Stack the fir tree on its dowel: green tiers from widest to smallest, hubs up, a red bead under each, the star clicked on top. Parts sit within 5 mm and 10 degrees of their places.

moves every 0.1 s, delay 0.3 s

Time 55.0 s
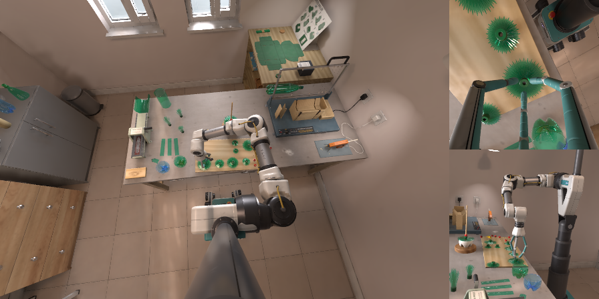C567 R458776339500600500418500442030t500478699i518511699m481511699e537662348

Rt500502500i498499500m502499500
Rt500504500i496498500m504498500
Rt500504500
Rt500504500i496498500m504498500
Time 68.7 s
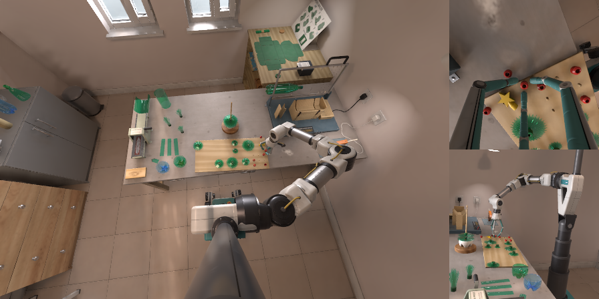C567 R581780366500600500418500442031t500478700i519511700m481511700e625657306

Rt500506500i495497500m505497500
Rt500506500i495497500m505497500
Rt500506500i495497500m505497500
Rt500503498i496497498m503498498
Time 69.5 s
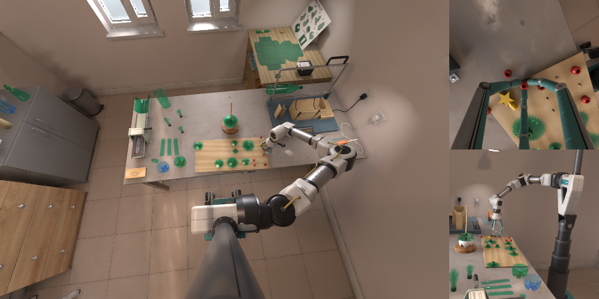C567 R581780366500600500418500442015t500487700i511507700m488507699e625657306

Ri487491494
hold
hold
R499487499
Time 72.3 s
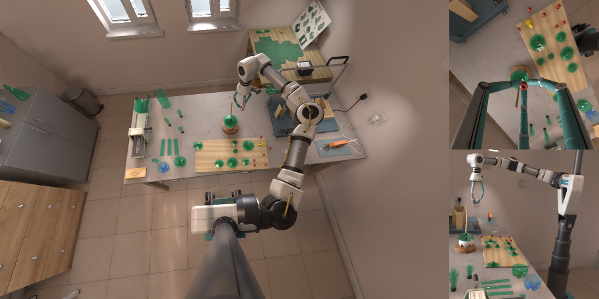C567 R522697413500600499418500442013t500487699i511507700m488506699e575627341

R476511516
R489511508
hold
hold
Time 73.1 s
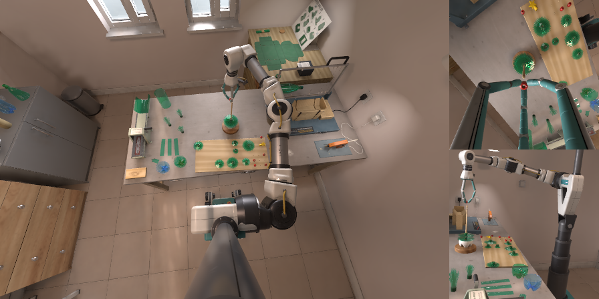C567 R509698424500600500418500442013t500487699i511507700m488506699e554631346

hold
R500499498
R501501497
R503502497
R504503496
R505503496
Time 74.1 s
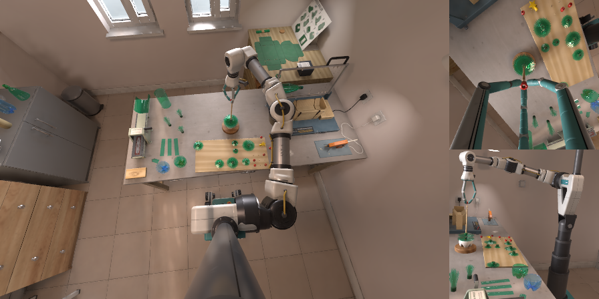C567 R511699423500600500418500442013t500487699i511507700m488506699e557631346

R500505498
R499505499i488489494m513492495
R499505499
R499505499
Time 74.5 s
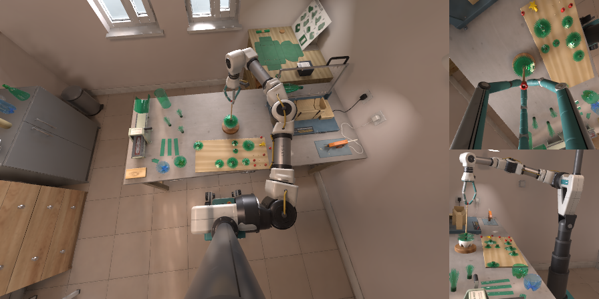C567 R511701422500600500418500442013t500487699i511507700m488506699e559632346

R499503498
Ri487491494
hold
hold
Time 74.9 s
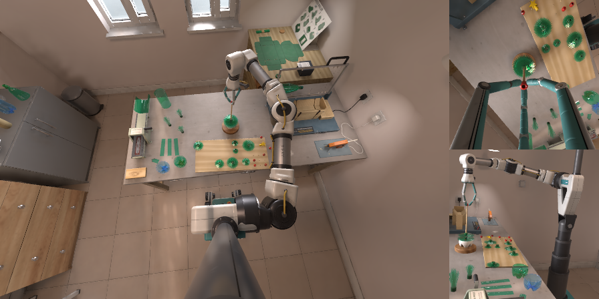C567 R511703423500600500418500442013t500487699i511506699m488507699e559632346

hold
R500508498502500501500
R500519497505500503500t500510497i489492495m510492496
R501531496507500505500t500509497i489493496m509492496
R501537495509500506500i490493496
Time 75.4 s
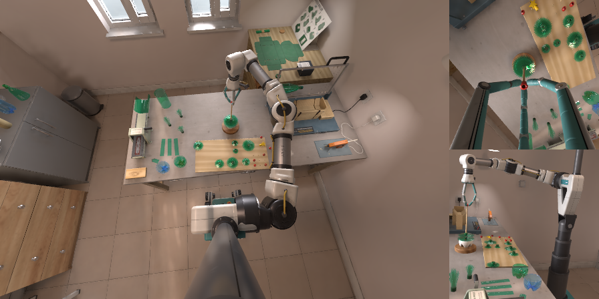C567 R511704423500600501418500442013t500487699i511506699m488507699e560633346

R501541495510500507500t500508497i491493496e536516494
R501543495511500507500m509494497
R501544495511500508500i492493497
R501544495510500507500t500508498i493494497
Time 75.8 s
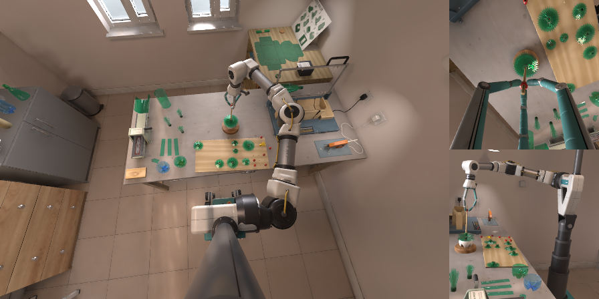C567 R511716422494599510418501442014t500487699i511506699m488506699e571637344

R501544496508500506500
R500544497
R499544498i493497498m510495496
R498542498
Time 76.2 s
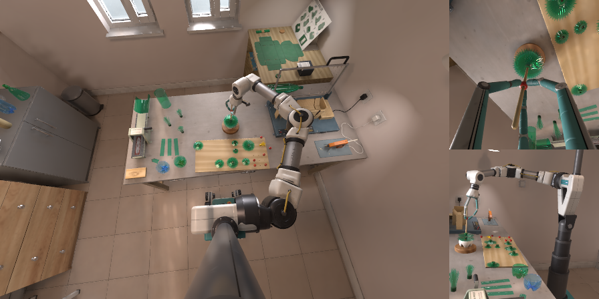C567 R511731422486597522418501443013t500488699i511504699m486506700e581643342

R498538498i493498498
R498530498i492498498
R498518498
Rt500505498i494499498m508496497
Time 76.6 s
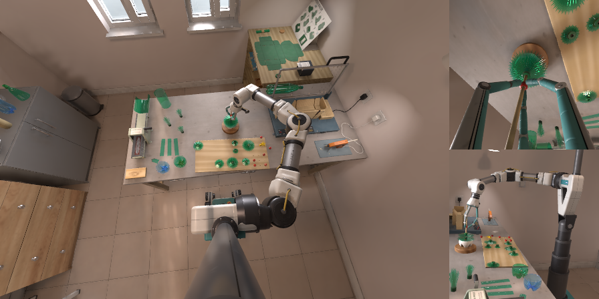C567 R511745422485596523418501442013t500488699i511505699m486506700e581651342

R498500499t500502499i499499499m503499499
R498497499t500499500i501500500m500501500
Rt500499500i502500500m499501500
R499496499t500498500i502501500m498501500
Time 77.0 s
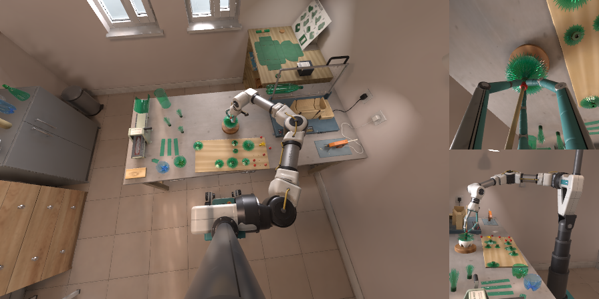C567 R511750422485596523418501443014t500487699i510505699m485506700e580653342

Rt500498500i502502500m498501500
R499498499501500500500t500494500i505503500m496503500
Rt500494500i505504501
hold
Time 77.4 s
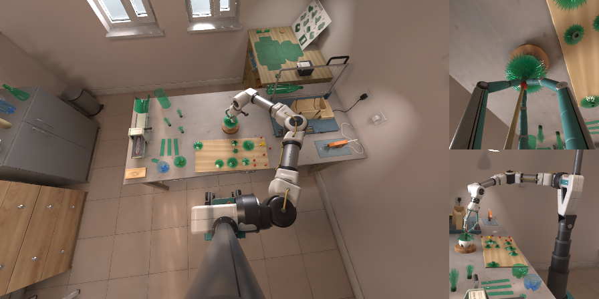C567 R511749422485596523418501442019t500485699i513506699m484507700e580653342

Ri502503500
R500494498m500501499
R500485496i501501500
R501480487
R503481471e520483492
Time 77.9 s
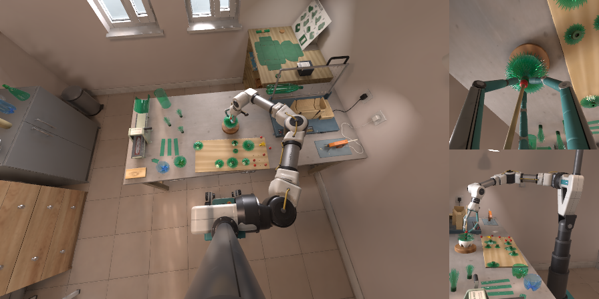C567 R511750422485596524418501442030t500479699i518510699m481510700e580653342

R509490458498500499500e528484487
R518500451496500498500
R527510452493500496500
R535518457491500494500
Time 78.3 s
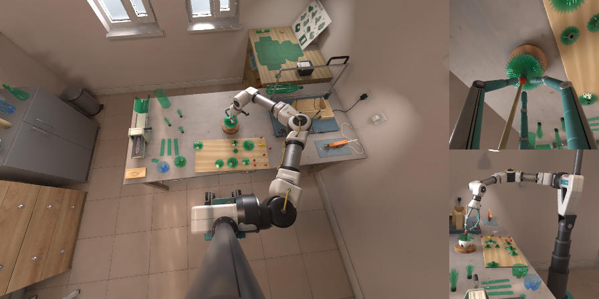C567 R512744417485596524418501442031t500479699i519511699m481511699e586647340

R539523461490500494500
R540525464490500493500
R541526464489500493500
R540526465489499492500
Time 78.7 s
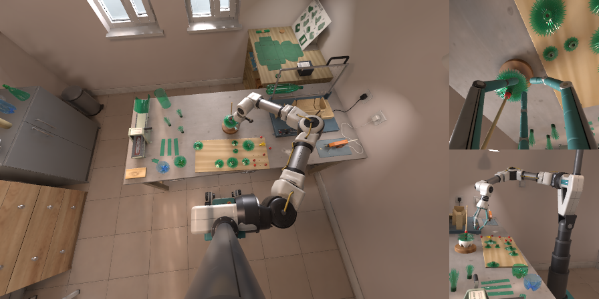C567 R521748401489598517418501442031t500479699i519511699m481511699e595647335

R539527465490500493500
R535530465493500495500e517509488
R529529469
R522525475498500499500
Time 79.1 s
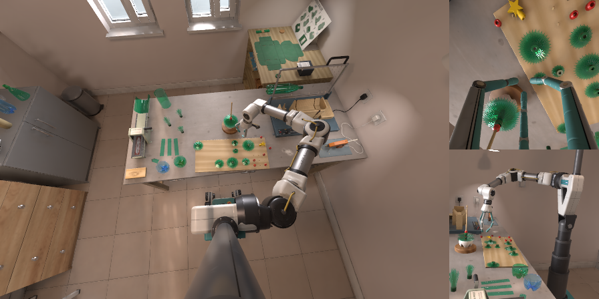C567 R536757389497600505419500442031t500479699i519511699m481511699e601650332

R514517483
R507509491
hold
R499500498
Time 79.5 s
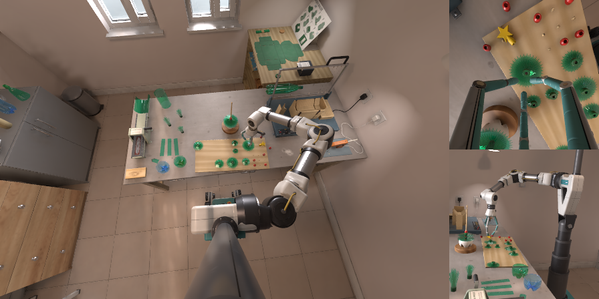C567 R545767379500600500418500442031t500479699i519511699m481511699e606652328

hold
hold
hold
hold
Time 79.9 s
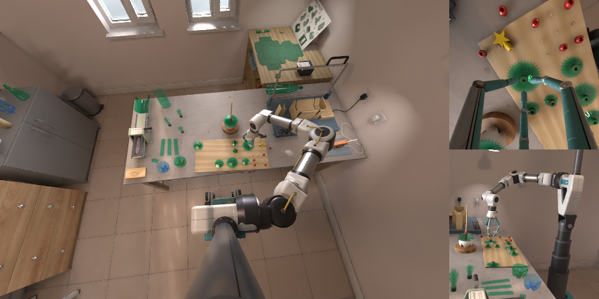C567 R547769377500600500418500442031t500479699i519511699m481511699e606653327

R499505499
R499512499
R499518499
R499519499
R500518499
R500515499
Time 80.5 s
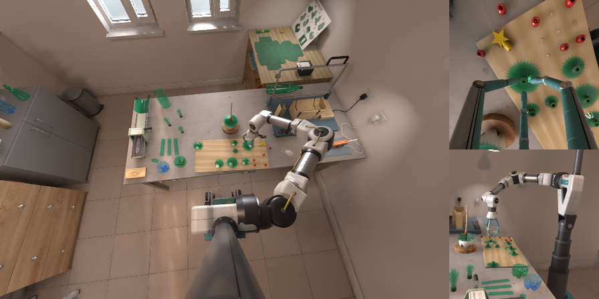C567 R547772377500600500418500442031t500479699i519511699m481511699e605655328

R500510499
hold
hold
Rt500502500i498499500m502499500
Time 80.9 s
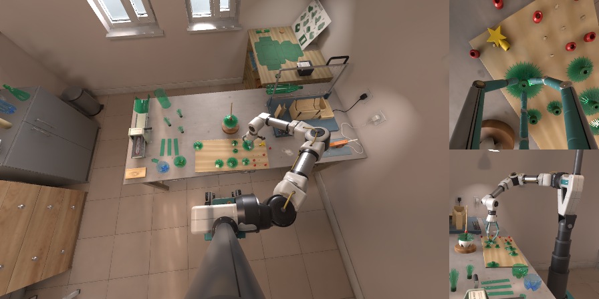C567 R547778377500600500418500442031t500479699i519511699m481511699e604658329

Rt500505500i496497500m504498500
hold
Rt500505500i496498500m504498500
Rt500505500i496498500m504498500
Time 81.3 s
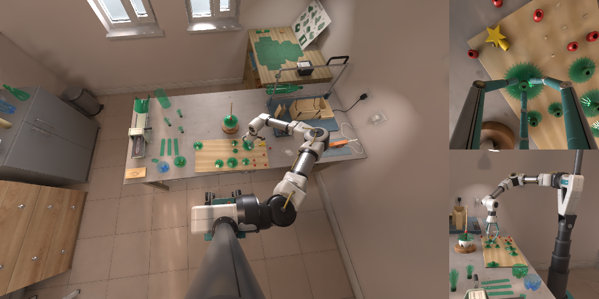C567 R547779377500600500418500442027t500481699i517510699m482510699e604658329

Rt500505500i496498500
Rt500499500i495498500m499500500
R499499499t500503499i497498499m503498499
Rt500507497i492495497m509495497
Rt500511496i490494495m514492495
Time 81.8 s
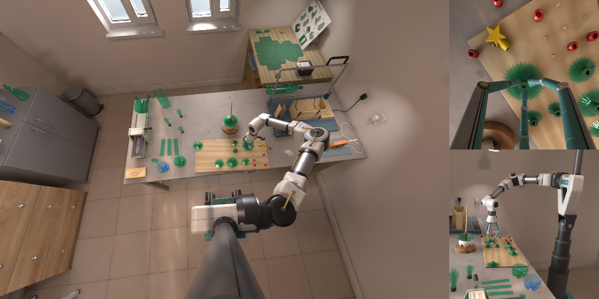C567 R547778377500600500418500442020t500484700i513507700m484509700e604658329

hold
Rt500509497i490494496
Rm512493496
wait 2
R499488499t500509497i489494496m513492495
R498476500t500510497
R497459502i488494496m514491495e507480496
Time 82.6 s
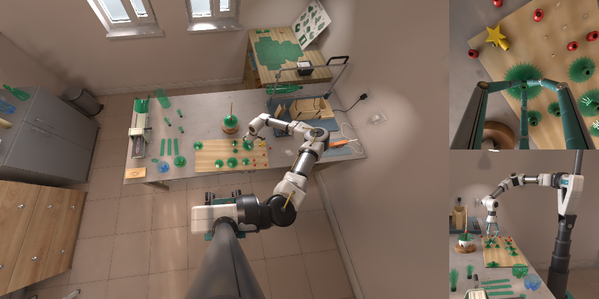C567 R547778377500600500418500442017t500487699i512507699m485508699e604658329

R495447504m515491495e505474497
R491439510
R486436514
R484437517
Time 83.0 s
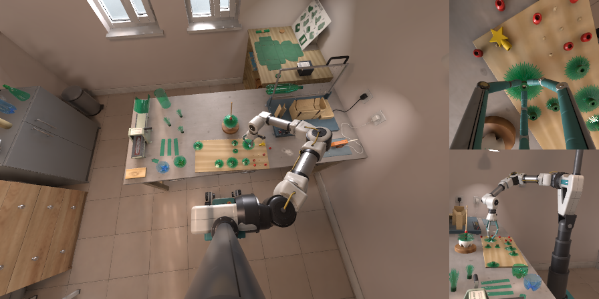C567 R546770378500600500418500442017t500487699i512507699m485509699e606652328

R483437518
R483436519
R483436519
R483436518e485475507
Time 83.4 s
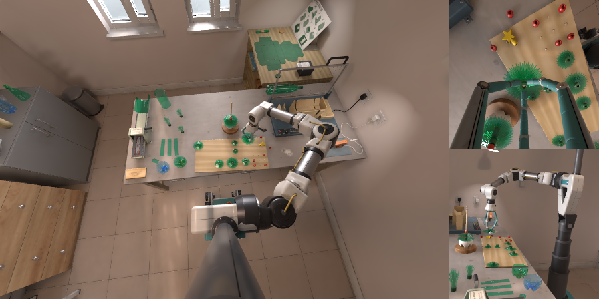C567 R542750383500600500418500442016t500487699i512507699m486509699e605644329

R483437518i487494495m514490494e483474507
R483437519
R483437519
R482437520
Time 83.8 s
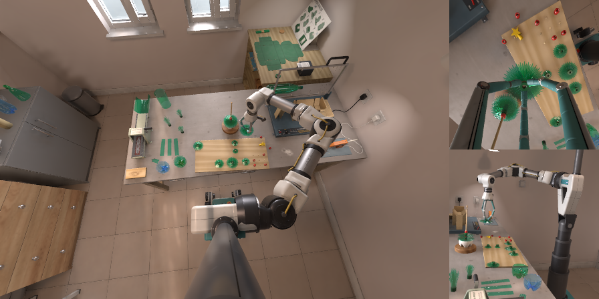C567 R537729390500600500418500442016t500487699i512507699m486509699e600635331

R480439521
R475447528
R469456535
R463472543
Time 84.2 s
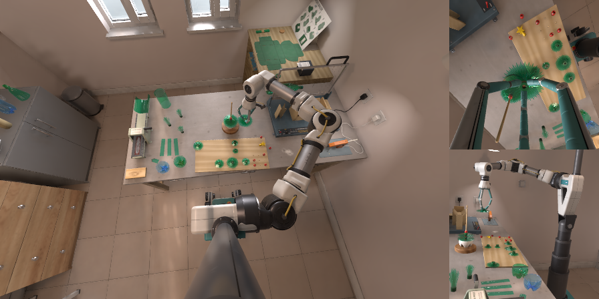C567 R532707397500600500418500442016t500487699i512507699m485508699e592626333

R460485546
R461496544
R466504538
R477512526
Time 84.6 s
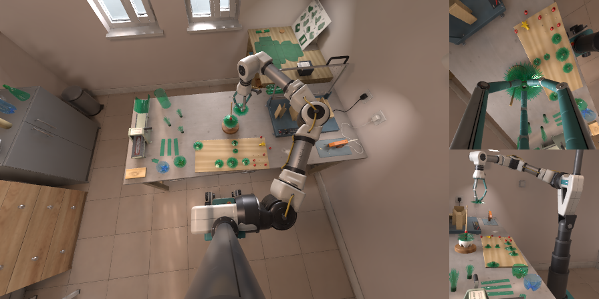C567 R522694409500600499418499442016t500487699i512507699m485508699e574624341

R488518514
R496515505
hold
hold
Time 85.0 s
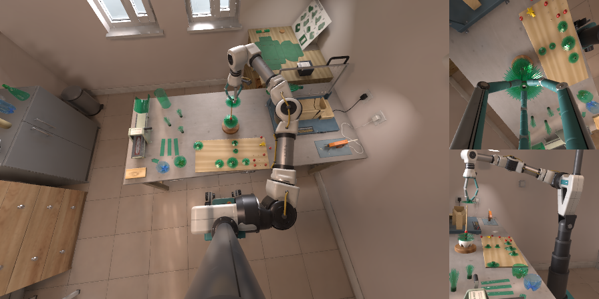C567 R512696421500600499418499442016t500487699i512507699m485508699e559629345

hold
hold
R499500499
R499502499
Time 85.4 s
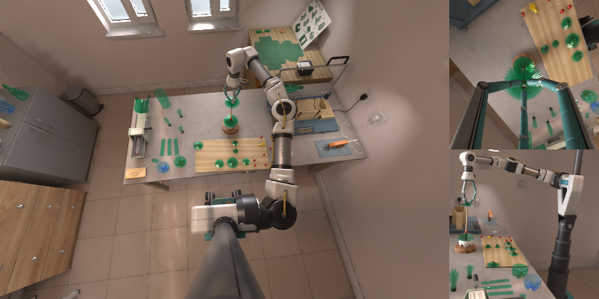C567 R512699422500600500418500442016t500487699i512507699m485508699e559630346

R499504498i488495496m516491494
R499505498
R499505498
R499505498
R499505498
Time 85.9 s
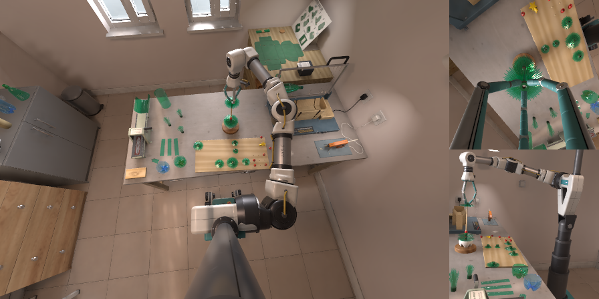C567 R512700422500600500418500442016t500487699i512507699m485508699e558630346

R499505498
hold
R499502498
hold
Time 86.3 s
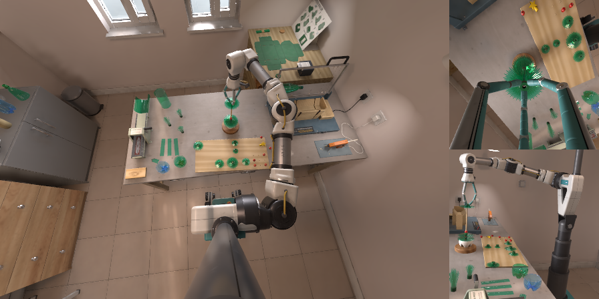C567 R512702422500600500418500442016t500487699i512507699m485509699e559631346

hold
hold
hold
hold
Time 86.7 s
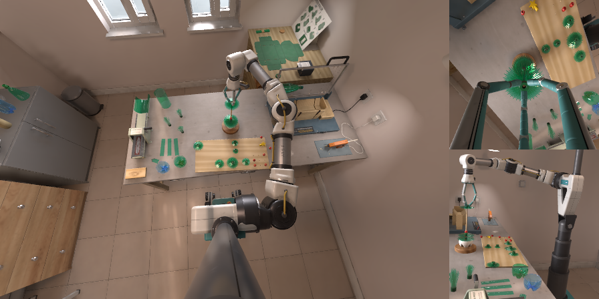C567 R512704422500600500418500442016t500487699i512507699m485509699e559632346

R499509498501500500500t499507498i490496497m514491494
R499520498502500501500t499506498i492497497m512492495
R500533498503500502500t499506499i493497498m511493496
R500540498504500502500t499506499i493498498m510494496
R500545497504500502500i494498498e515519500
R499545497504500503500t500505498e514520500
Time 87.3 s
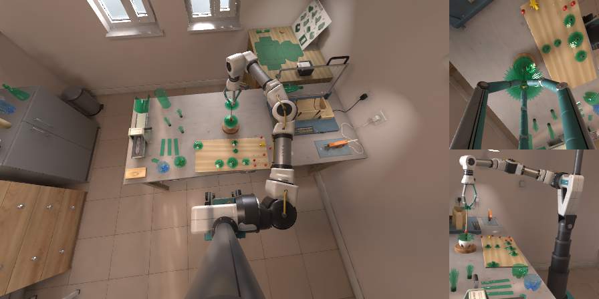C567 R512708422499600501418500442017t500486699i512507699m485508699e562634346

R500542496505500504500m509494497e517519499
R501536496506500505500m509495497e522517497
R502523495510500506500
R502510495513500508500
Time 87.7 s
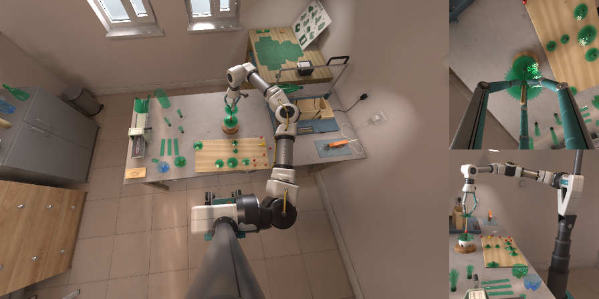C567 R512723422497600506418500442017t500486699i512507699m485508699e567640346

R502502494512500508500i495498499m508495497
R501498495510500507500i495499499
R500499496
R499498497503500502500
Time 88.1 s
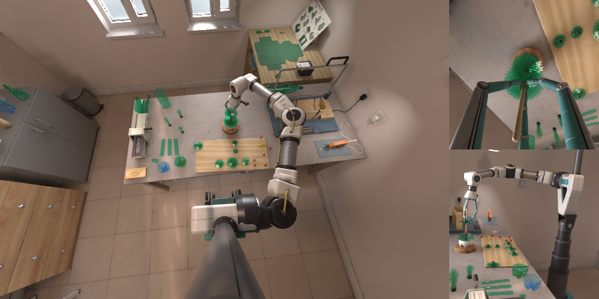C567 R512731422490598517418501442018t500486699i512507699m485509699e579642343

hold
hold
hold
R499507499
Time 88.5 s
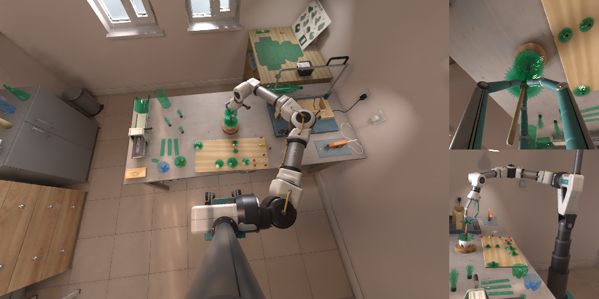C567 R512731422485596524418501442018t500486699i512507699m484509700e583642341

R499517499499500500500
R499528499
R499539500
R499539500500500499500
R500534499
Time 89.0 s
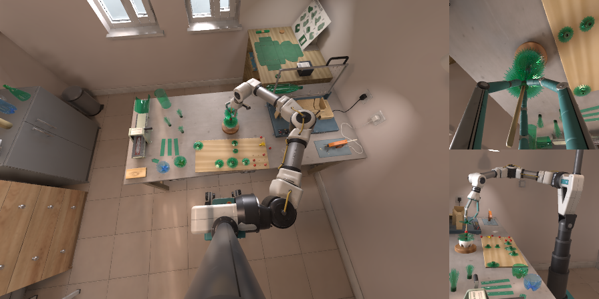C567 R512733423484596523418501442017t500486699i511507698m484509700e582644343

R499524499
Rt500503499i497500500m507496498
R499505499t500501500i499500500m502499499
Rt500499500i501500500m499500500
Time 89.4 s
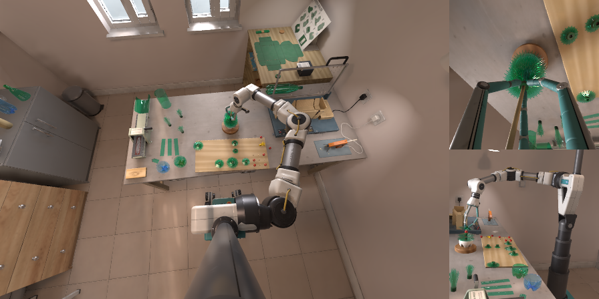C567 R512744423485596523418501442017t500486699i511507698m484509699e580650343

R499501499t500499500i501501500m499501500
Rt500498500i502501500m499501500
Rt500497500i502501500m498501500
Rt500496500i504502500m497502500
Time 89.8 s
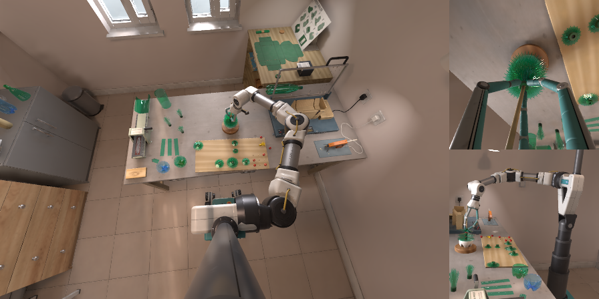C567 R512747422485596523418501442020t500485699i512507698m483509700e580650343

Rt500496500i504502501m498501500
Rt500497500i504502501m501500500
Rt500498500m501500500
R499494498
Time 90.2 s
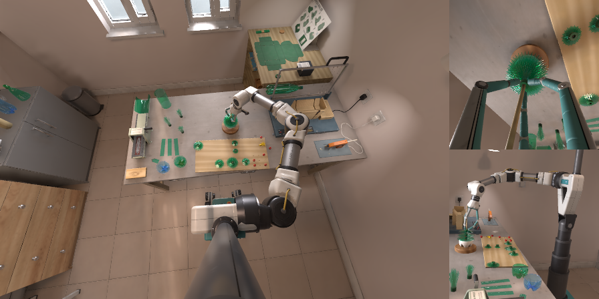C567 R512747422485596523418501442026t500481699i515509698m480511700e580650343

R499486496t500499500
R499480488i501500500
R502481472
R509488457
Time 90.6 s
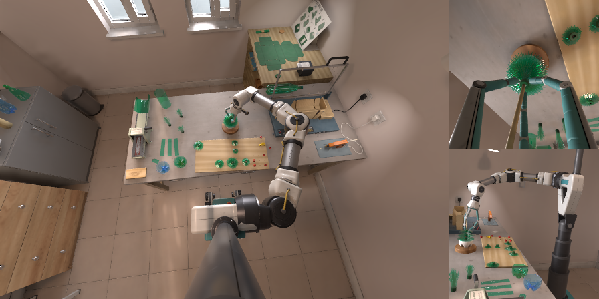C567 R512746422485596523418501442030t500479699i518510699m481511700e581649342

R520497450498500499500
R531506450496500498500
R539513455494500497500
R543517458494500496500
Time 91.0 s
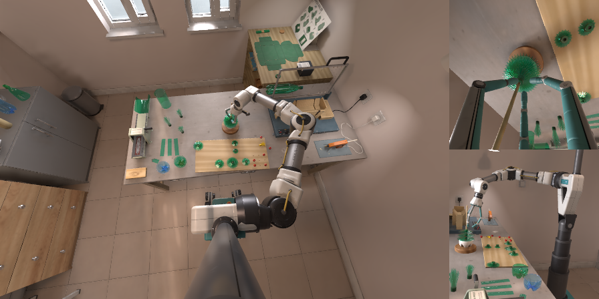C567 R513741413485596524418502442030t500478699i518510699m481511700e590644338

R546518461494500496500
R547518461494499496500
R547518462494499496500
R547519462494500496500
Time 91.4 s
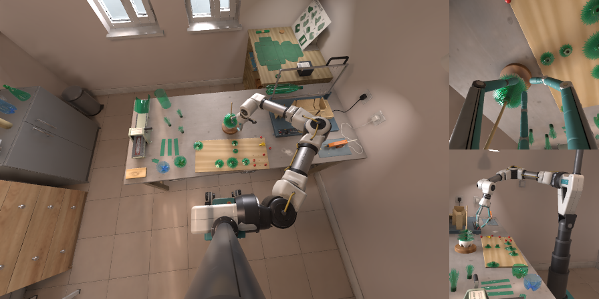C567 R526745398488598518418501442031t500478699i519510699m481511700e602645331

R547519462494500496500
R547519462494500496500
R546518462494500496500
R547519462494500496500e524499474
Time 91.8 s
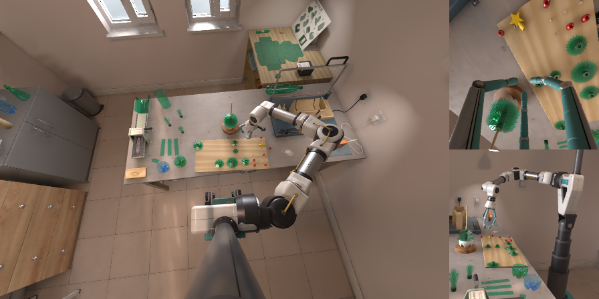C567 R543752385493599512419501442031t500478699i519510699m481511700e613647322

R547520463494500496500
R544521463494500496500
R541524464e523517468
R535526467497500498500
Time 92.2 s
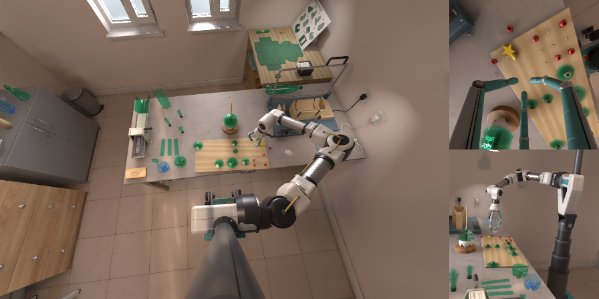C567 R557758373496600506419500442031t500478699i519510699m481511700e619648315

R528525474
R518518482
R508510490
hold
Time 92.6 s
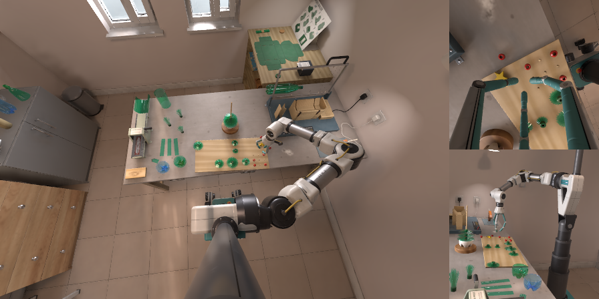C567 R572767360499600500419500442031t500478699i519510699m481511700e628651303

hold
R499499499
hold
hold
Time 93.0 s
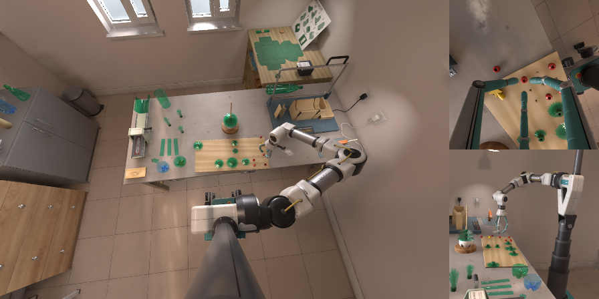C567 R576771357500600500419500442031t500478699i519510699m481511700e628652301

hold
R499505499
R499512500
R499517500
R499518500
R499518499
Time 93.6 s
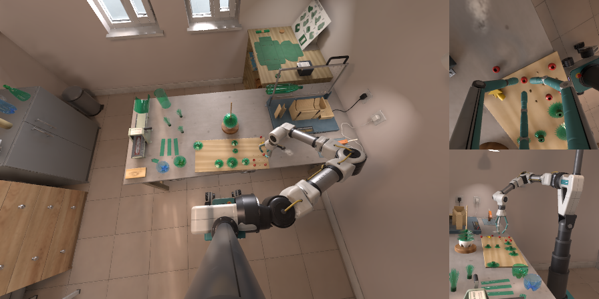C567 R576773357500600500419500442031t500478699i519510699m481511700e628653302

R499515499
R500510499
hold
hold
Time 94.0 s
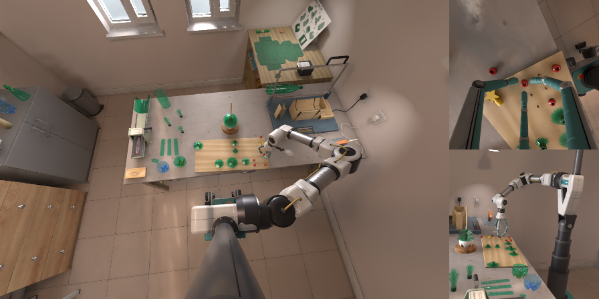C567 R576779357500600500419500442031t500478699i519510699m481511700e627655304

Rt500502500i498499500m503498500
Rt500504500i496498500m505497500
Rt500504500
Rt500504500i496498500m505497500
Rt500504500i496498500m505497500
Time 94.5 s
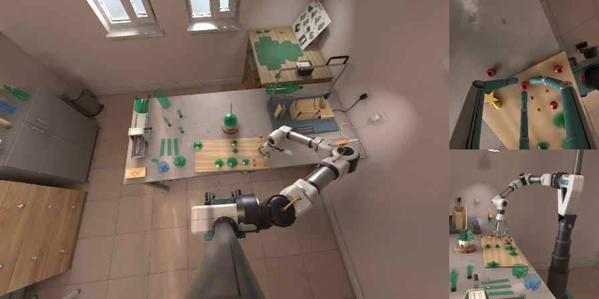C567 R576780357500600500419500442028t500479699i518510699m482510700e626656304

Rt500504500
Rt500504500i496498500m501500499
R499499499t500504500i501500500m500500499
Rt500503499i495497498m507496498
